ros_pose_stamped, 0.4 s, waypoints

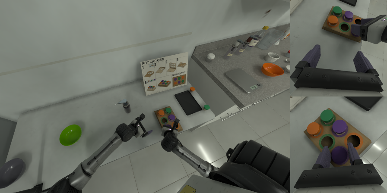R 273 -303 60, 42 -60 -68, -82 -58 0, 49. L 370 -163 110, -8 -76 -64, -99 10 0, 94. Base. Camera 215 -42 788, 42 -32 -85, -61 -79 0
right_pose: {position: {x: 0.2730, y: -0.3026, z: 0.0603}, orientation: {x: 0.815, y: -0.422, z: 0.352, w: 0.184}}
right_gripper: {position: 0.0487}
left_pose: {position: {x: 0.3697, y: -0.1635, z: 0.1100}, orientation: {x: 0.608, y: -0.672, z: 0.282, w: 0.315}}
left_gripper: {position: 0.0940}
base: {forward: 0.0000, left: 0.0000, turn_left: 0.000}

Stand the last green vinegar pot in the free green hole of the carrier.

right_pose: {position: {x: 0.2585, y: -0.3545, z: 0.0903}, orientation: {x: 0.815, y: -0.422, z: 0.352, w: 0.183}}
right_gripper: {position: 0.0617}
left_pose: {position: {x: 0.3699, y: -0.1633, z: 0.1103}, orientation: {x: 0.608, y: -0.672, z: 0.282, w: 0.315}}
base: {forward: -0.0003, left: 0.0002, turn_left: 0.000}
